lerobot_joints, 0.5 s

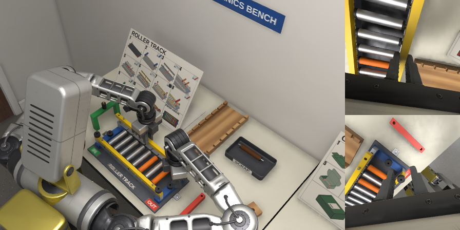R joints 111 59 -96 130 -74 93 -63, 325 -201 167, 0 0 -100, -73 -69 0, 32. L joints 102 14 -101 89 -78 82 -27, 441 9 107, 0 0 -100, 98 -17 -1, 13. Torso joints 363. Base. Camera -204 -545 1208, 55 37 -75, 57 -82 0
{"right_j1.pos": 111.3, "right_j2.pos": 58.6, "right_j3.pos": -95.8, "right_j4.pos": 129.5, "right_j5.pos": -73.8, "right_j6.pos": 92.5, "right_j7.pos": -62.7, "right_grip.pos": 29, "left_j1.pos": 101.7, "left_j2.pos": 14.0, "left_j3.pos": -101.4, "left_j4.pos": 88.8, "left_j5.pos": -78.2, "left_j6.pos": 82.1, "left_j7.pos": -27.3, "left_grip.pos": 12, "t1.pos": 363.1, "forward.pos": 0.0, "left.pos": 0.0, "turn_left.pos": 0.0}

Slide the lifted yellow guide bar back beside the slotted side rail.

{"right_j1.pos": 111.3, "right_j2.pos": 58.6, "right_j3.pos": -95.8, "right_j4.pos": 129.5, "right_j5.pos": -73.8, "right_j6.pos": 92.5, "right_j7.pos": -62.7, "right_grip.pos": 29, "left_j1.pos": 101.2, "left_j2.pos": 14.3, "left_j3.pos": -101.7, "left_j4.pos": 89.2, "left_j5.pos": -79.0, "left_j6.pos": 81.1, "left_j7.pos": -27.1, "left_grip.pos": 6, "t1.pos": 363.2, "forward.pos": 0.0, "left.pos": 0.0, "turn_left.pos": 0.0}
